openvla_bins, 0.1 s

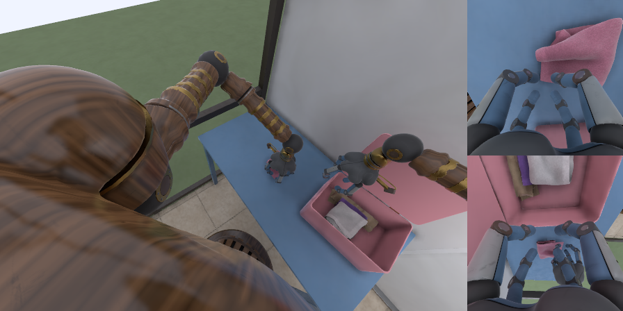R 448 99 721, -8 43 90, -99 -15 -2, 60, tips 0 -40 179, 40 0 179, 0 40 179, -40 0 179. L 242 100 927, 0 53 85, 17 -84 52, 40, tips 0 30 179, 30 0 179, 0 -30 179, -30 0 179. Base. Head 35 58. Camera 1685, 0 -53 -85

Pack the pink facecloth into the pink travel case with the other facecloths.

128 128 128 128 128 128 78 128 128 128 128 128 128 128 128 128 128 128 128 127 130 133 128 128 128 53 128 128 128 128 128 128 128 128 128 128 128 128 128 128 128 128 128
